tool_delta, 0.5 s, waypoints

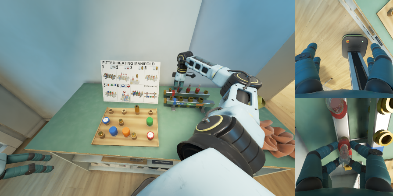R 218 447 570, 0 100 -1, -21 -1 -98, 20, tips 18 -17 131, 19 19 131, -19 5 126, -19 -5 127. L -348 343 33, 0 100 0, 75 0 66, 112, tips 19 66 131, 19 -66 131, -19 -66 131, -19 66 131. Base. Head -41 44. Camera 551, 0 69 72, 100 0 0

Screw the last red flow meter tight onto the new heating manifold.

R499493499500500549485t500524489i501463479m500478486r500523485 L500500500500500500500 B500500500
